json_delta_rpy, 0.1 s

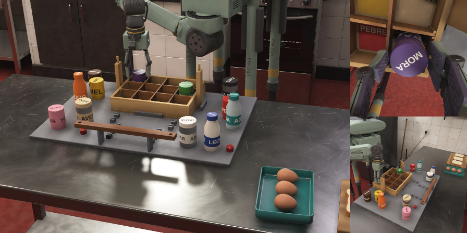R 485 -127 970, 0 0 -100, 42 -91 0, 57. Base. Camera 1924 971 1738, -74 -49 -47, -54 84 -3

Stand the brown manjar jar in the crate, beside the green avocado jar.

{"arm": {"position": {"x": 0.5, "y": -1.4, "z": 11.0}, "grip": 0.53}}
